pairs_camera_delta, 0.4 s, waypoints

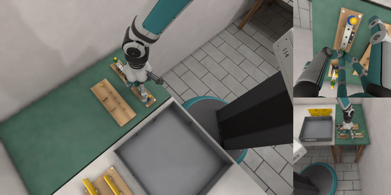R -38 -64 686, -4 37 93, -100 0 -4, 5, tips 0 -9 145, 90 -30 145, 8 9 145, -7 8 145, -90 -29 145. Camera 1458, 4 -37 -93

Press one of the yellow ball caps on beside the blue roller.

position x=+0 y=+0 z=+0 rotation rx=-0.1 ry=+0.1 rz=-0.3 grip=+17 thumb thumb_x=+0 thumb_y=-10 thumb_z=+2 index index_x=+23 index_y=-7 index_z=-15 middle middle_x=+4 middle_y=+6 middle_z=+1 ring ring_x=-5 ring_y=+7 ring_z=+1 little little_x=-20 little_y=-7 little_z=-13
